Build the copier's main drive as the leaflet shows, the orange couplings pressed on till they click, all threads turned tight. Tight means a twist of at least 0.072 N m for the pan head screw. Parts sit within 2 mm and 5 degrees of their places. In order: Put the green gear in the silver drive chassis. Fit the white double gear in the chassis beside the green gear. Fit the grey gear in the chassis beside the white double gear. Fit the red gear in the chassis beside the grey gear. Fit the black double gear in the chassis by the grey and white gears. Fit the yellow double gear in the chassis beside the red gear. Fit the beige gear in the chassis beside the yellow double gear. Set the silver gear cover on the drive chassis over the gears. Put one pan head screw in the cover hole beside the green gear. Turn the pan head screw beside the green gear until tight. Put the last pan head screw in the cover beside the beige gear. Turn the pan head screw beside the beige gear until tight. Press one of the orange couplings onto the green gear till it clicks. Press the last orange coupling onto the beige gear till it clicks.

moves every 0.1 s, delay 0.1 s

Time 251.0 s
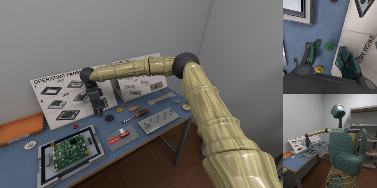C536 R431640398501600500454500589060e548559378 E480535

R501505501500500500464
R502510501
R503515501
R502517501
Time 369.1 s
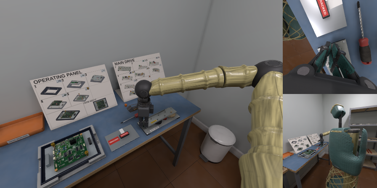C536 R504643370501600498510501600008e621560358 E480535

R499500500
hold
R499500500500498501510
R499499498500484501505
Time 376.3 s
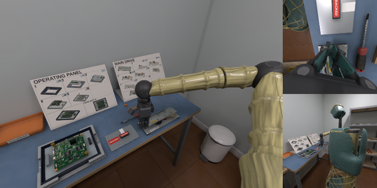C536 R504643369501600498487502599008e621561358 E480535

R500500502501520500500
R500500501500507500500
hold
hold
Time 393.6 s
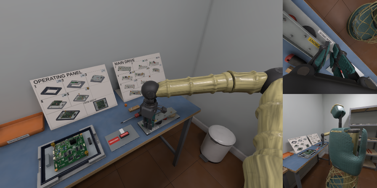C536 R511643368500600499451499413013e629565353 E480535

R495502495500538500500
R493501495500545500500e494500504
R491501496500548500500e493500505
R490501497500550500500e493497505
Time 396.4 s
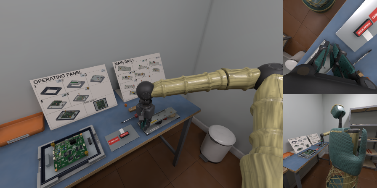C536 R506642366501600499411501546013e623562357 E480535

R506500500500452500500e507506496
R506500501500452500500e505506497
R505500501500452500500
R504500502500452500500
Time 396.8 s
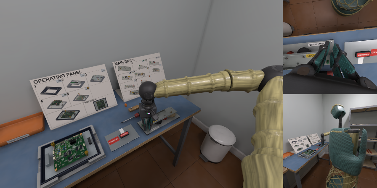C536 R509642366501600499404501473013e626564355 E480535

R504500503500455500500
R504500503500462500500
R503500502500473500500
R501500501500487500500
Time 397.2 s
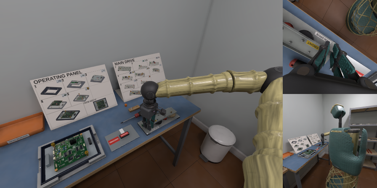C536 R511643367501600499441500419013e628565354 E480535

R498501499500505500487e499503501
R496501497500524500500e498503502
R494501495500537499500e496499504
R492500495500544499500e494496505
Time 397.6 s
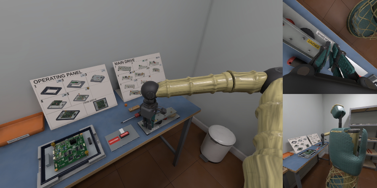C536 R511643367500600499437500422008e628565354 E480535

R491500496500548500500e492497505
R490500498500549500500e494497505
R490500499500549501500e492499505
R490500501500550501500
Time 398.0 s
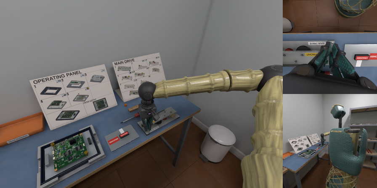C536 R508643366502600500402502482008e625563356 E480535

R490500503500550501500
R491500504500550501500
R492500506501550501500e495501503
R493501507501550501500
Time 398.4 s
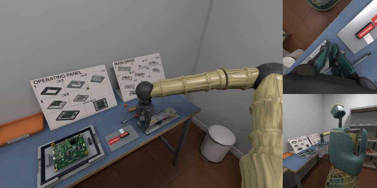C536 R506643367502600499416502555008e622562358 E480535

R494501508501551501500
R496501509501551501500
R497501509501545501500e500500500
R499501508501535500500e501502500
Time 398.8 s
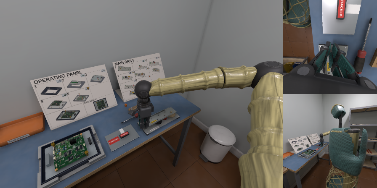C536 R504643369502600498478502598008e621561359 E480535

R500501506502521500500
hold
R500501504
hold
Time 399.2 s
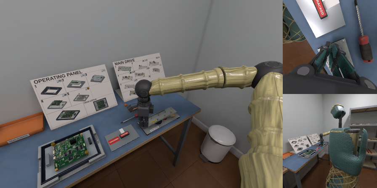C536 R504643370501600498512501599008e621561359 E480535

R500500503501498500510
R500500500501488500505
R500499495500475500500
R499500493500464501500
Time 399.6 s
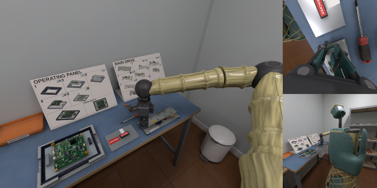C536 R504642370501600499505501600018e621561358 E480535

R500500493500458501500e502504499
R501500494500456500500e504503499
R503500496500455500500e502504499
R503499496500455500500
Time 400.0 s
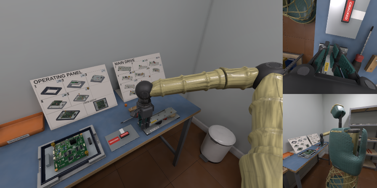C536 R505643368501600499447501585013e622562358 E480535

R504499496500456500500
R504500497500463500500
R503500498500473500500
R501500499500485500500
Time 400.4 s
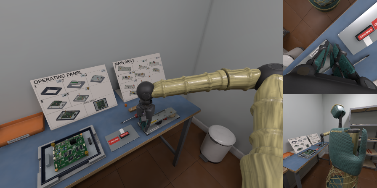C536 R506643366501600499407501537013e624563357 E480535

R500501500500496500487
R498501501500511500500e499503501
R495500502500525500500
R494500504500536500500
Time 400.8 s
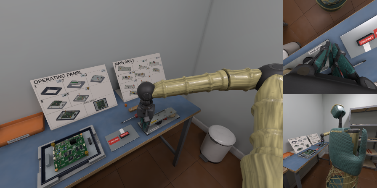C536 R507643366501600499405501530008e624563357 E480535

R493500505500543500500e494499504
R493500506501545500500e494500504
R494500507501545500500e496499503
R496500508501545501500
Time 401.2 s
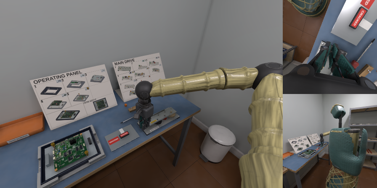C536 R505643368502600499439502579008e621562358 E480535

R497500508501544501500
R498500508501537501500
R498500507502529500500
R499500506502517500500
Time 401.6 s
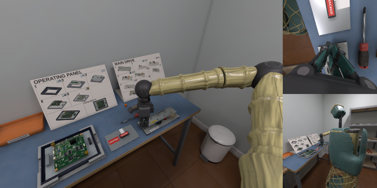C536 R504643370501600498497503600008e621561358 E480535

hold
hold
R499499502501501500510
R499499500501500500507
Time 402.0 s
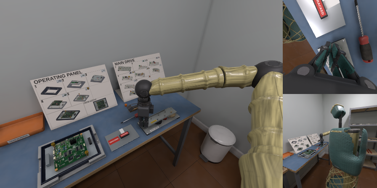C536 R504643370501600498512502599008e621560358 E480535

hold
hold
R500499499
hold
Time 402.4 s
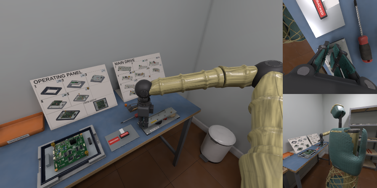C536 R504643370501600499512501599015e621560358 E480535

hold
hold
R499500498500487500500e502503500
R499500496500472500500
R500501495500462500500
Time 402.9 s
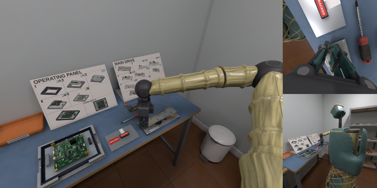C536 R504642370501600499504501600015e621561358 E480535

R501501495500458500500e504503499
R501501495500464500500e504504499
R501501496500473500485e503502499
R500501498500485500500e501502500
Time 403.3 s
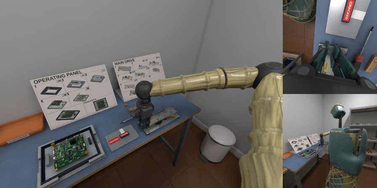C536 R505642368501600499449501586015e622562358 E480535

hold
hold
R499500500499502500500
R498500503500514500500
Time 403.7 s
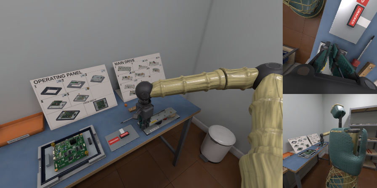C536 R505643367501600500438501578008e622562358 E480535

R496500506500527500500
R497500508500537500500
R498500509501542500500e500499500
R499500508502537500500e500501500
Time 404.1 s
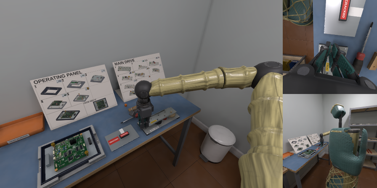C536 R504643369502600498470503595008e621561359 E480535

R499500507502528500500
R499500506501516500500
hold
hold
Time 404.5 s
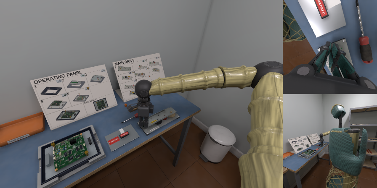C536 R504643370502600498511502599008e621561359 E480535

R499499502502500501510
R499499500502500501507
R499499500501500500500
hold
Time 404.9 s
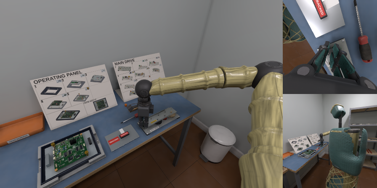C536 R504643370501600499512501599016e621561358 E480535

hold
hold
hold
hold
R500492499
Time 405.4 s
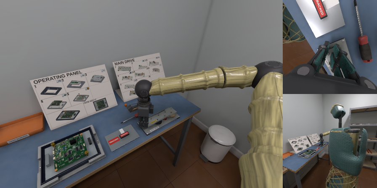C536 R504643370501600499512501599015e621561358 E480535

R500486499500501500500
R502489499500505500500
R504495498500510500500
R507498497500514500500
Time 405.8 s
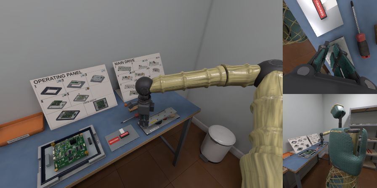C536 R505638370501600499517501598015e622559357 E480535

R509499496500517500500
R510500496500518500500
R509500497500516500500e509504494
R506500498500513500500e506504496
